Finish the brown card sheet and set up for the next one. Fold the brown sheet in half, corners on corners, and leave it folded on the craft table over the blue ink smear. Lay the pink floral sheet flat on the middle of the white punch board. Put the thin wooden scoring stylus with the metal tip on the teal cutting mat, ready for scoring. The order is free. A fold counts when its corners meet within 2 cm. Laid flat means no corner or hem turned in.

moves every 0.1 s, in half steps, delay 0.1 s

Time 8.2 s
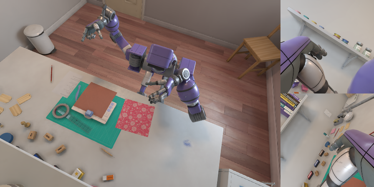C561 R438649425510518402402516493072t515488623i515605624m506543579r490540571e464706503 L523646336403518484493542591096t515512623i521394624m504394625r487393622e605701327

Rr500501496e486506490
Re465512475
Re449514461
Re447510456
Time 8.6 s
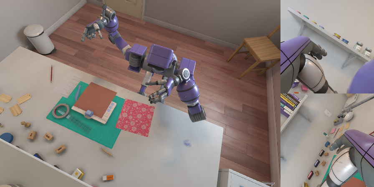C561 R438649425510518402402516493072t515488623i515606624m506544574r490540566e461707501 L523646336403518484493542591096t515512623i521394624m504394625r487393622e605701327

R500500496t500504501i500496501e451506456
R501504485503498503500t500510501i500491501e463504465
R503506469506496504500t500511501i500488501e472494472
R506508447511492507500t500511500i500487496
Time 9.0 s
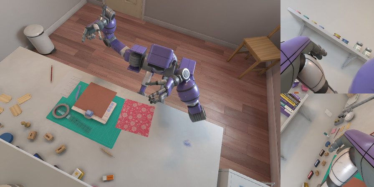C561 R438649423510519402401515493061t515495624i515598625m506544574r490540566e451709492 L523646336403518484493542591096t515512623i521394624m504394625r487393622e605701327

R509510426515488511500t500510495i500487489
R510514408518486514500t500512488i501487483
R514518394520484514500t501512483i501489487
R513520393520484514500t501510487i501490494e455468438
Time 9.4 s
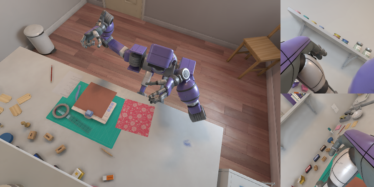C561 R440652407516531406401509486036t516510617i516579611m506544574r490540566e446705487 L523646336403518484493542591096t515512623i521394624m504394625r487393622e605701327

R515524392518486514500t501511493i501490499
R516526394518486514500t500510498i500495500
R519528397518486514500t501510499i501495499
R521532396518486514500t500501499i501496498r500500499
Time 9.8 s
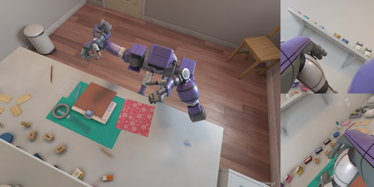C561 R444657386522545414403502476018t517523607i517569608m506543574r490540566e437698473 L523646336403518484493542591096t515512623i521394624m504394625r487393622e605701327

R521536396518486514500t499494500i500499500r500500499
R522540400518486514500t500499500i500499501r500500501
R528546404518486514500t500503500r500500501
R532554409518486514500i500499500
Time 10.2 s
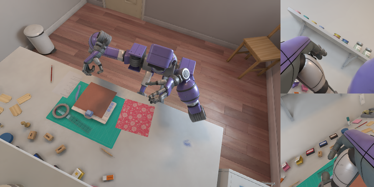C561 R448665365525559423406496466017t517523607i518567608m506543574r490540566e430696452 L523646336403518484493542591096t515512623i521394624m504394625r487393622e605701327

R534560414518486514500i500498499e493502426
R535562418518484514500t501508497i501491496m500500498r500500498
R537560416518484514500t501502500i500499500m501500500r500500499
R531558413520484514500t500500501i499502501m500500501
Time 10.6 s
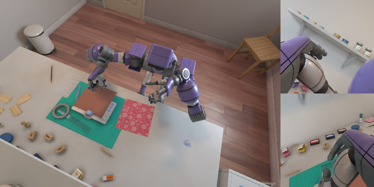C561 R455678348526571435411491455008t517530605i518562606m506543573r490540565e428697436 L523646336403518484493542591096t515512623i521394624m504394625r487393622e605701327

R527556407523484515500i499504502r500500501
R523552404523482517500
R521548402522482518500e525496414
R518548399522482519500
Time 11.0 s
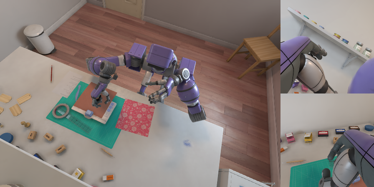C561 R461690329525583451419490443011t517528607i517566608m506543574r490540566e431698417 L523646336403518484493542591096t515512623i521394624m504394625r487393622e605701327

R513544399522482519500
R512544397522482518500
R512542395522482518500
R509542394524480519500
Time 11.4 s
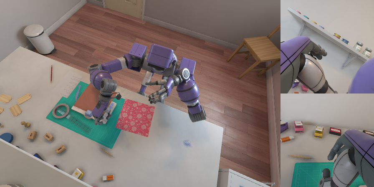C561 R464700309519593469428491431012t517528607i517566608m506543574r490540566e438698399 L523646336403518484493542591096t515512623i521394624m504394625r487393622e605701327

R507540395524480519500
R504540396523482521500e578474417
R504542398522482519500e588472422
R502542409519484516500
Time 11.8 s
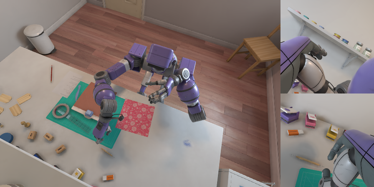C561 R465709288508599489439496421012t517528607i517566608m506543574r490540566e452694381 L523646336403518484493542591096t515512623i521394624m504394625r487393622e605701327

R500544427516486513500
R499544451510490509500
R498538473504496505500
R496528489
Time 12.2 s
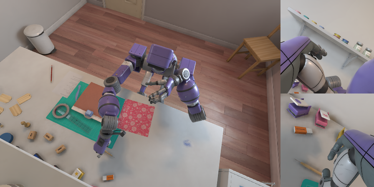C561 R465718276501600500447501415012t517528607i517566608m506543574r490540566e470691369 L523646336403518484493542591096t515512623i521394624m504394625r487393622e605701327

R499516496498500501500
hold
R500502500
hold
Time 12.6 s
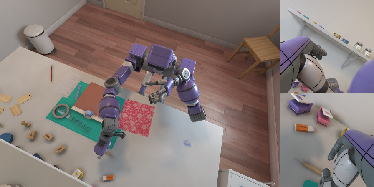C561 R465721275500600500447500415012t517528607i517566608m506543574r490540566e471693368 L523646336403518484493542591096t515512623i521394624m504394625r487393622e605701327

hold
R499508498t500499500i500501500
R499516498
R499530498
R499538498
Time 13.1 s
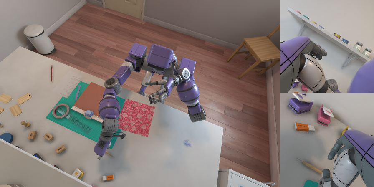C561 R465723275500600500447500415013t517527607i517566608m506543574r490540566e471694368 L523646336403518484493542591096t515512623i521394624m504394625r487393622e605701327

R499546498
R497542499
R499536498
R500528500
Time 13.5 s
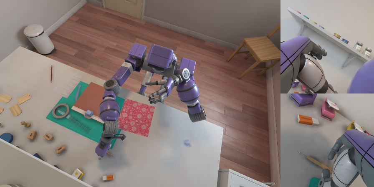C561 R464732274500600500447500415013t517527607i517567608m506543574r490540566e469699369 L523646336403518484493542591096t515512623i521394624m504394625r487393622e605701327

R500522500
R500518500
R500512500
R500510500
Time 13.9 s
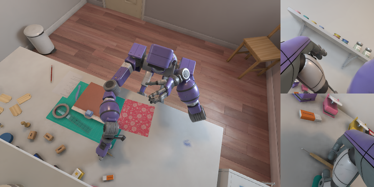C561 R464735274500600500447500415013t517527606i517567608m506543574r490540566e468702369 L523646336403518484493542590096t515512623i521394624m504394625r487393622e605701327

hold
Ri500501500
R500510500t501499501
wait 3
Rt501498502i499501500
R499508498
Rt501501501i500498500
Rt501504501i501495500
